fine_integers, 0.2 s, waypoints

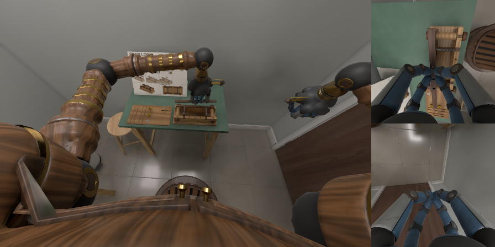R 556 -510 218, 27 -15 -95, 72 -62 31, 5, tips 0 -13 178, 11 0 179, 0 12 178, -12 0 178. L 636 -12 159, 13 -2 -99, -64 -76 -7, 13, tips 0 16 177, 17 -2 177, 2 -17 176, -18 3 176. Base. Camera 104 5 732, 52 6 -85, 12 -99 0
55620,-50997,21786,26076,12044,2682,479,0,-1271,17845,1138,-22,17851,-21,1168,17843,-1190,-31,17806,63601,-1190,15865,-29189,10689,-1956,1291,0,1579,17694,1745,-249,17667,200,-1671,17618,-1789,267,17628,0,0,0

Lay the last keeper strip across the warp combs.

55633,-50977,21765,26075,12045,2677,0,0,-1052,17739,738,-18,17646,-15,759,17641,-884,-24,17614,58810,-1939,15172,-29447,10933,-479,55,0,1187,17475,1067,19,17308,-1,-1102,17293,-1148,36,17281,12,0,0
